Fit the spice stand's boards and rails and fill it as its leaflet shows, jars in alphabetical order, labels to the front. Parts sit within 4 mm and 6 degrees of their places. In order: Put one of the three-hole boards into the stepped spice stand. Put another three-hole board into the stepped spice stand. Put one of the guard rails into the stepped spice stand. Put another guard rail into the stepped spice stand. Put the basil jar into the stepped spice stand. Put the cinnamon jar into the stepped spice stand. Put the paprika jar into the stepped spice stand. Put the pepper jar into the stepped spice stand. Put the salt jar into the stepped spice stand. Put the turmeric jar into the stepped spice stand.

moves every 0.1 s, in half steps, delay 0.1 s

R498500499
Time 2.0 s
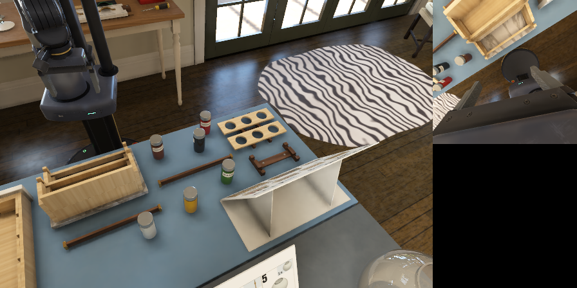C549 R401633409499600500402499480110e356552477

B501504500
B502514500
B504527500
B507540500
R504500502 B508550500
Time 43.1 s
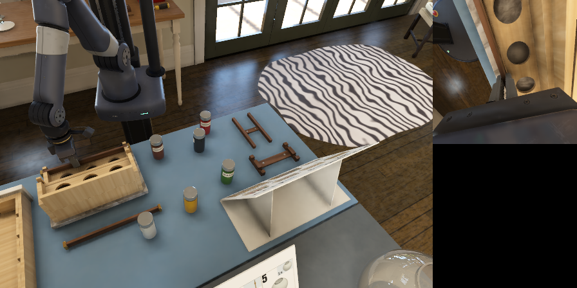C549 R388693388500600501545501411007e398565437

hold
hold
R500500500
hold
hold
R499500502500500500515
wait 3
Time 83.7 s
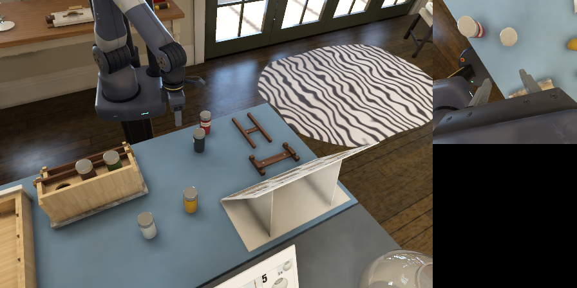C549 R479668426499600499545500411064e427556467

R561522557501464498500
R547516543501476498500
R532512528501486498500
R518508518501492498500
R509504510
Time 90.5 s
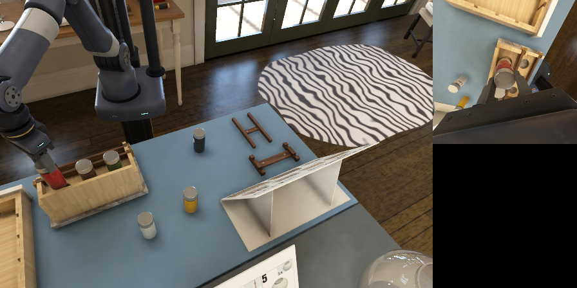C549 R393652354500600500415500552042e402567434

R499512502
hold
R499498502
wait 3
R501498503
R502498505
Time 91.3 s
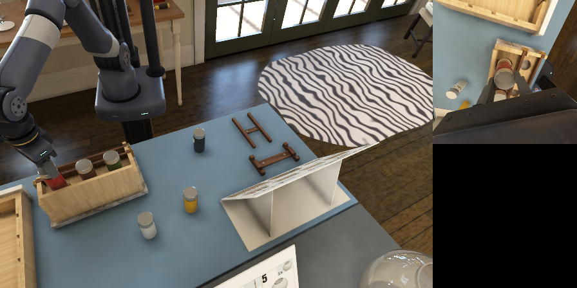C549 R393655354500600500416500554042e402567433

hold
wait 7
R499500502
R497504503
R495506507500498500500
R496506505
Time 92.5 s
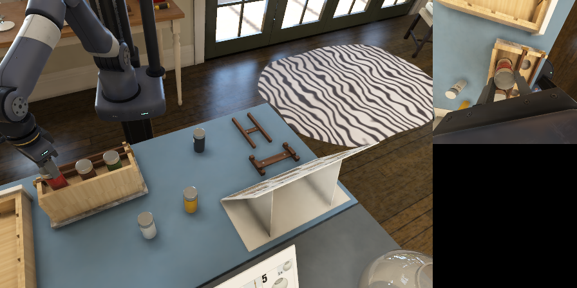C549 R393656354500600500416500554042e402567433

R498508504
R501510503
R499510502
R499508502
R499508502
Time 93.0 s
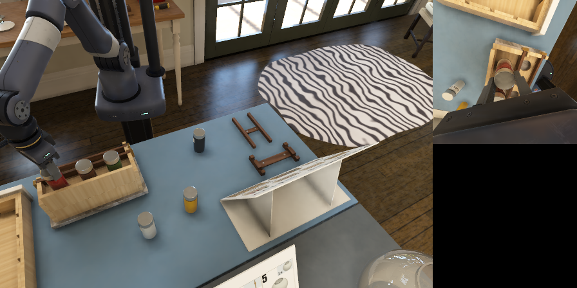C549 R393659355500600500415500553042e402567433

R499510502
R499510502
R499508502
R499508502
R499510502
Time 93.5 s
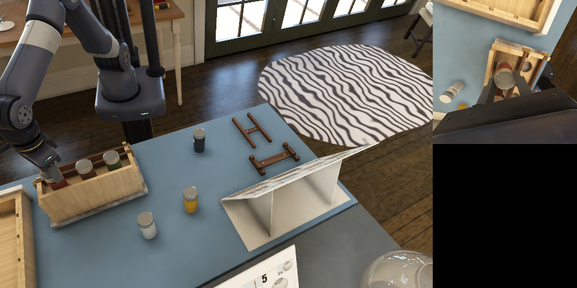C549 R393662355500600500415500553042e402568432

R499510502
R499508502
R499498502
hold
hold
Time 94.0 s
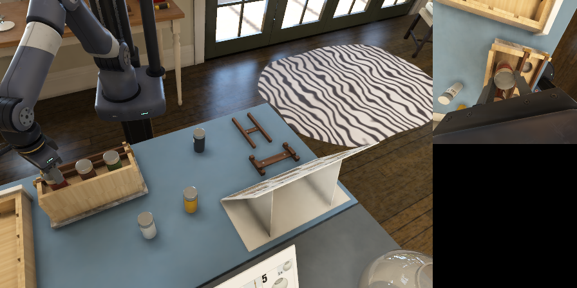C549 R393663355500600500415500553042e402568431

hold
hold
hold
R499498502500500500511
hold
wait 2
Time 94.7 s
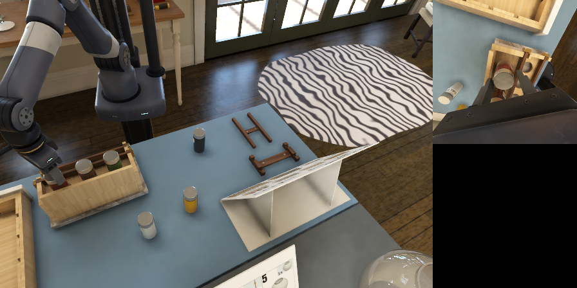C549 R393663355500600500415500553053e402568431

R501496503
R501484503
R502468505500498500511
R514446512500494500500
R532434526500488500500
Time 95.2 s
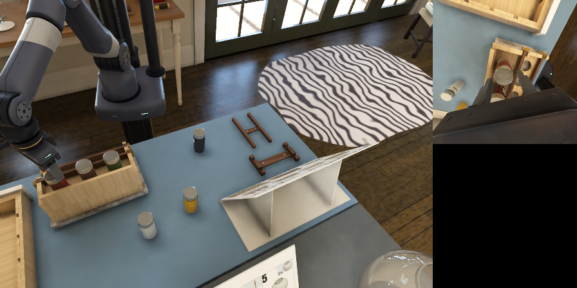C549 R394656356500600500414500551062e403566435

R564450550500482500500
R589478567500476500500
R599500575500472500500
R599514575500470500500
R600524573501466498500
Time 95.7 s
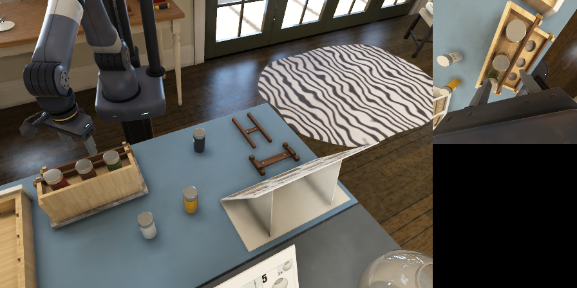C549 R418651372499600500405499530064e411558450

R599528575501464498500
R599530575501464498500
R598530573501462498500
R598530573500462500500
R598530573500464500500
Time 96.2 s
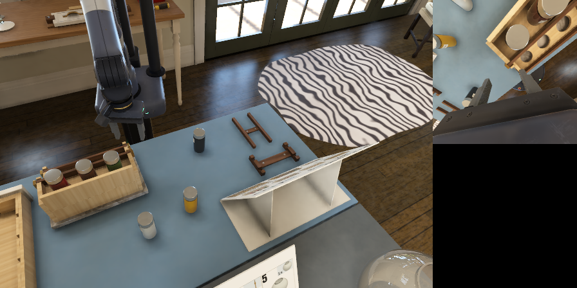C549 R449660394499600499400499491064e418556459

R598530573501464498500
R596530572501466498500
R596528572501468498500
R597528570501470498500
R588526564501476498500
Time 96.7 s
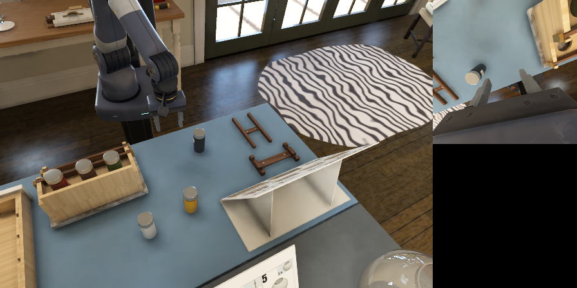C549 R473668412499600499407499464064e427557462

R578524558503482499500
R560518544501486498500
R544514531501492498500
R525508517501496498500
R511504509
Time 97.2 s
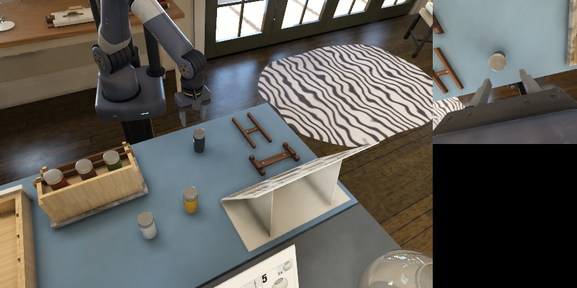C549 R488672423499600500412499453064e436559462

R503500503
hold
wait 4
R496498498
hold
hold
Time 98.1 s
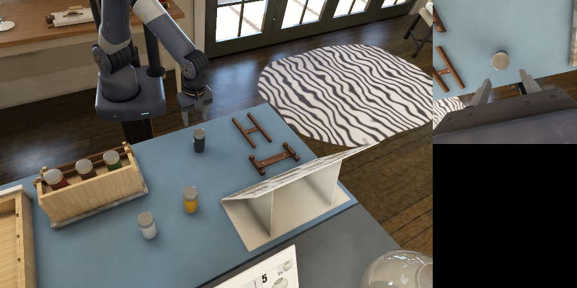C549 R489673423500600500412500453064e436559462

R498500499
R503502493
R508506486500498500500
R514518476
R517530470500498500500
